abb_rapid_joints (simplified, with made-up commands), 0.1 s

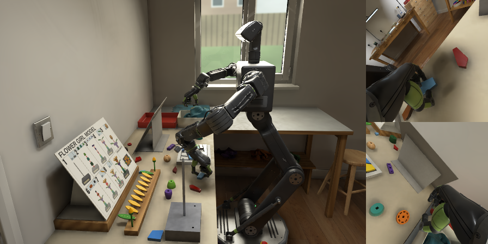R joints 38 85 -49 130 61 -51 33, 396 -299 966, 1 0 -100, 95 32 1, 21, tips 16 21 107, 17 72 108, 6 43 74, -10 40 66, -22 39 60. L joints 60 54 -98 98 83 -94 -152, 294 323 772, 0 0 -100, 94 -35 0, 15, tips 17 -26 106, 17 -67 107, 7 -43 67, -10 -40 59, -21 -40 55. Torso joints 460. Base. Camera 249 1473 1438, 11 -94 -31, -99 -11 -2
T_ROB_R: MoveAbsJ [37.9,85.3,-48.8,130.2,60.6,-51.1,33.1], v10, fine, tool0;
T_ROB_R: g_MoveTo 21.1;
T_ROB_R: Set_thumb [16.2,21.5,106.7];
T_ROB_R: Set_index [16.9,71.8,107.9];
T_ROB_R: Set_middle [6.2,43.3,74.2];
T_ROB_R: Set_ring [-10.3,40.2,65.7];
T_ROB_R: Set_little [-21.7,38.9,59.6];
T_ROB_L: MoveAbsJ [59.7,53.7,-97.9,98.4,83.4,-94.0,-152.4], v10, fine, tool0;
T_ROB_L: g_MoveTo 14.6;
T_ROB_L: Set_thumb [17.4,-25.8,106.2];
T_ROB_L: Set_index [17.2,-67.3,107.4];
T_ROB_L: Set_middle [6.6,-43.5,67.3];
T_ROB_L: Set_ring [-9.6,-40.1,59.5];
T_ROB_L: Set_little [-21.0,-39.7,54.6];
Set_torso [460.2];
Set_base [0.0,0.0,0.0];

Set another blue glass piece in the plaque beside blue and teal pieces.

T_ROB_R: g_MoveTo 21.6;
T_ROB_R: Set_thumb [16.7,21.4,107.1];
T_ROB_R: Set_index [16.5,71.8,107.9];
T_ROB_R: Set_middle [6.2,43.2,73.6];
T_ROB_R: Set_ring [-10.4,40.2,65.5];
T_ROB_R: Set_little [-21.0,38.9,59.1];
T_ROB_L: MoveAbsJ [60.2,54.1,-97.7,99.0,83.8,-94.6,-152.2], v30, fine, tool0;
T_ROB_L: g_MoveTo 0.0;
T_ROB_L: Set_thumb [17.8,-31.2,104.1];
T_ROB_L: Set_index [18.2,-60.0,104.6];
T_ROB_L: Set_middle [6.6,-43.5,64.3];
T_ROB_L: Set_ring [-9.6,-41.1,57.5];
T_ROB_L: Set_little [-21.0,-40.6,52.6];
